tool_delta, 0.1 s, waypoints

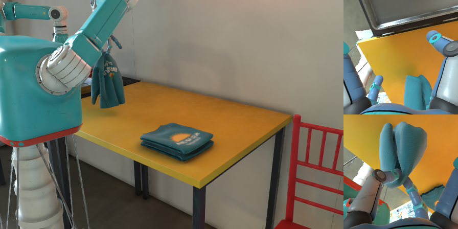R -289 269 1444, 0 100 0, 79 0 -61, 3, tips 0 -6 123, 96 0 108, 0 10 122, -97 0 108. L -513 330 1604, 0 100 0, 13 0 99, 100, tips 0 57 123, 96 0 108, 0 -56 123, -96 0 108. Base. Camera 534, 0 36 93, 100 1 0

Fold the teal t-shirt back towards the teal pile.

R500500501500500500497t500502499i501500499m500497498r500500499 L499500500500501501501t500500500i500500500m500500500r500500500
